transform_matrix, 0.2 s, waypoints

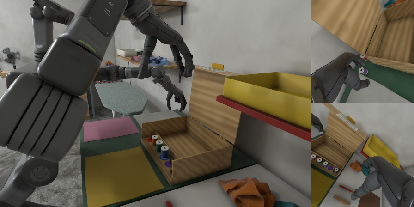R 347 -366 408, 0 0 -100, 100 0 0, 96, tips 15 -12 123, 21 106 124, 4 106 125, -13 107 122, -28 104 102. L 620 78 123, -1 0 -100, -75 66 0, 47, tips 15 -16 125, 24 -78 125, 6 -77 126, -10 -40 66, -22 -40 60. Base. Camera 147 -816 492, 35 88 -32, 93 -37 -1
right matrix: 0.000 1.000 -0.002 0.347 1.000 0.000 0.002 -0.366 0.002 -0.002 -1.000 0.408; gripper: 0.096; thumb: 0.015 -0.012 0.123; index: 0.021 0.106 0.124; middle: 0.004 0.106 0.125; ring: -0.013 0.107 0.122; little: -0.028 0.104 0.102
left matrix: -0.664 -0.747 -0.006 0.620 -0.747 0.664 -0.001 0.078 0.005 0.004 -1.000 0.123; gripper: 0.047; thumb: 0.015 -0.016 0.125; index: 0.024 -0.078 0.125; middle: 0.006 -0.077 0.126; ring: -0.010 -0.040 0.066; little: -0.022 -0.040 0.060
base: 0.000 0.000 0.000

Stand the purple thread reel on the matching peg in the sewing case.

right matrix: 0.000 1.000 -0.002 0.347 1.000 0.000 0.002 -0.366 0.002 -0.002 -1.000 0.407
left matrix: -0.702 -0.712 0.005 0.657 -0.712 0.702 0.005 0.082 -0.007 0.000 -1.000 0.105; thumb: 0.014 -0.015 0.125; index: 0.024 -0.077 0.126; ring: -0.010 -0.040 0.065
